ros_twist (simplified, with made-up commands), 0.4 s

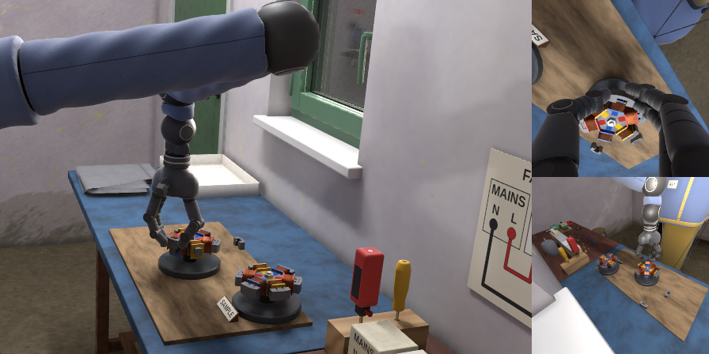R 559 56 107, 0 3 -100, -72 70 2, 27, tips 0 -26 177, 15 16 175, -15 31 178. Base. Camera 142 -1367 690, 40 88 -27, 92 -39 8

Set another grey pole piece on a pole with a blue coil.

twist: {linear: {x: -0.002, y: -0.002, z: -0.003}, angular: {x: 0.05, y: -0.09, z: 0.00}}
gripper: {position: 0.012}
thumb: {thumb_x: 0.000, thumb_y: 0.000, thumb_z: 0.000}
index: {index_x: 0.000, index_y: 0.000, index_z: 0.000}
middle: {middle_x: 0.000, middle_y: 0.000, middle_z: 0.000}
cmd_vel: {linear: {x: 0.000, y: 0.000}, angular: {z: 0.000}}
